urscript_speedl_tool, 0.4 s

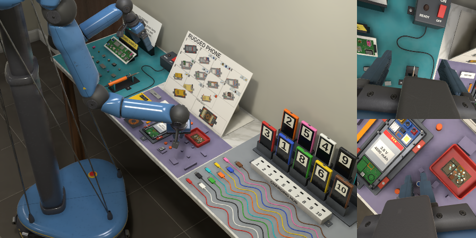R -3 1398 1556, -3 87 49, 100 1 4, 17. L -167 1268 2048, 32 94 12, 60 -11 -79, 94. Base. Camera 2235, 0 65 76, 100 0 0

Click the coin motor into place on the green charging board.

speedl(in_tool([-0.006, 0.003, 0.007, 0.03, 0.02, -0.05]), a=5) # right
rq_move(210) # right
speedl(in_tool([0.000, 0.000, 0.000, 0.00, 0.00, 0.00]), a=5) # left
rq_move(0) # left
set_base([0.000, 0.000, 0.000])
